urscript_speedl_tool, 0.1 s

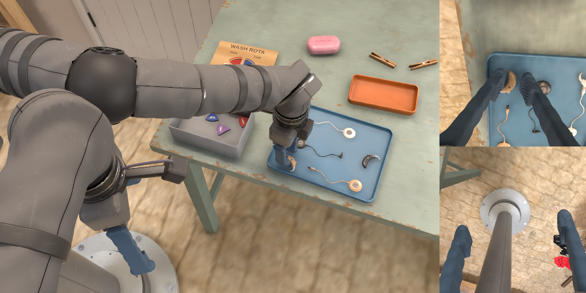R -180 557 189, 0 100 0, 24 0 -97, 124. L 75 828 432, 0 100 0, 51 0 86, 22. Camera 858, -8 87 48, 100 10 0

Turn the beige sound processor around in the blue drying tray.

speedl(in_tool([0.000, 0.000, 0.000, 0.00, 0.00, 0.00]), a=5) # right
rq_move(0) # right
speedl(in_tool([-0.001, -0.003, 0.029, 0.00, 0.00, 0.00]), a=5) # left
rq_move(216) # left
